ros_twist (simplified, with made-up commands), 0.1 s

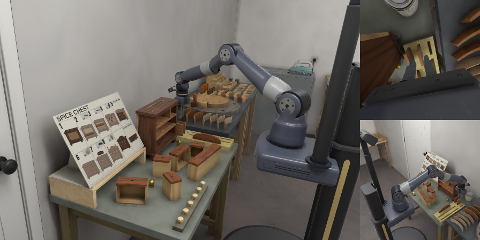R 639 -239 132, 0 0 -100, -2 -100 0, 24. Base. Camera 105 1233 685, 32 -88 -35, -93 -36 5

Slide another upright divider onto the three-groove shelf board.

twist: {linear: {x: 0.000, y: 0.001, z: -0.102}, angular: {x: 0.00, y: 0.00, z: 0.00}}
gripper: {position: 0.021}
cmd_vel: {linear: {x: 0.000, y: 0.000}, angular: {z: 0.00}}
